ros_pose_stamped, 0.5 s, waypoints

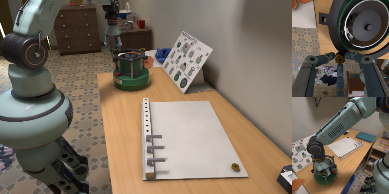R 371 404 220, 0 0 -100, -46 -89 0, 29, tips 0 -23 146, 19 10 146, -20 11 145. Base. Camera 239 -846 644, 21 82 -53, 97 -26 -1
pose: {position: {x: 0.3709, y: 0.4041, z: 0.2204}, orientation: {x: -0.971, y: 0.238, z: 0.000, w: 0.002}}
gripper: {position: 0.0289}
thumb: {thumb_x: 0.0000, thumb_y: -0.0230, thumb_z: 0.1460}
index: {index_x: 0.0193, index_y: 0.0103, index_z: 0.1456}
middle: {middle_x: -0.0196, middle_y: 0.0110, middle_z: 0.1453}
base: {forward: 0.0000, left: 0.0000, turn_left: 0.000}

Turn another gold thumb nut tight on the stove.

pose: {position: {x: 0.3710, y: 0.4040, z: 0.2204}, orientation: {x: -0.999, y: 0.039, z: 0.000, w: 0.002}}
gripper: {position: 0.0353}
thumb: {thumb_x: 0.0000, thumb_y: -0.0266, thumb_z: 0.1460}
index: {index_x: 0.0228, index_y: 0.0128, index_z: 0.1466}
middle: {middle_x: -0.0216, middle_y: 0.0120, middle_z: 0.1463}
base: {forward: 0.0000, left: -0.0001, turn_left: 0.000}
